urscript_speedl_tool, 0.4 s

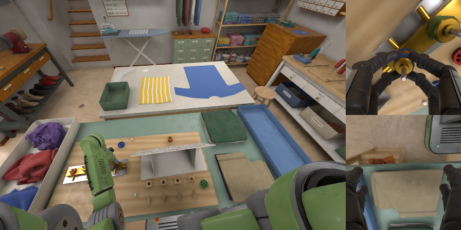R 485 668 46, 0 100 0, -99 0 -10, 126, tips 18 -74 147, 18 74 147, -18 74 147, -18 -74 147. L -358 765 267, 1 100 -1, -80 1 60, 14, tips 20 15 146, 18 -15 147, -18 -10 146, -18 11 145. Base. Camera 853, 0 76 65, 100 0 0

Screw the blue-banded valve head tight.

speedl(in_tool([0.001, -0.001, 0.000, 0.00, 0.00, 0.00]), a=5) # right
rq_move(0) # right
set_thumb([0.000, 0.000, 0.000]) # right
set_index([0.000, 0.000, 0.000]) # right
set_middle([0.000, 0.000, 0.000]) # right
set_ring([0.000, 0.000, 0.000]) # right
speedl(in_tool([0.000, 0.000, 0.000, -0.01, -0.01, 2.23]), a=5) # left
rq_move(255) # left
set_thumb([-0.001, -0.003, 0.000]) # left
set_index([0.003, 0.003, -0.002]) # left
set_middle([0.003, 0.001, 0.000]) # left
set_ring([0.003, 0.001, 0.003]) # left
set_base([0.000, 0.000, 0.000])
